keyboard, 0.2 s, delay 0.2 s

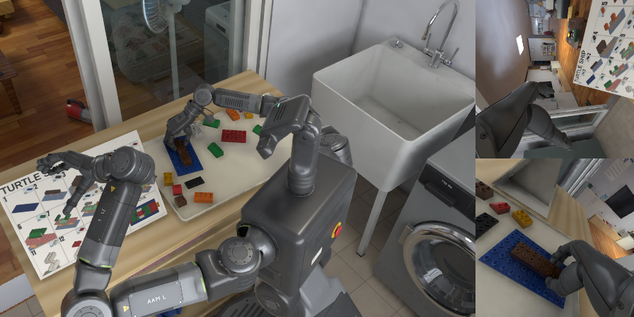R -171 1169 1203, -2 100 0, -91 -2 -41, 26, tips 15 25 124, 24 66 125, 6 66 125, -10 43 56, -22 42 51. L -372 789 655, -71 63 -33, 52 15 -84, 96, tips 15 12 123, 21 -106 124, 4 -106 125, -13 -107 122, -28 -104 102. Base. Camera 1201, 3 72 70, 100 -4 0

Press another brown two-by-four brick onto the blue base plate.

R> w1 thumb -1 -10 2 index 0 5 1 middle 0 6 2
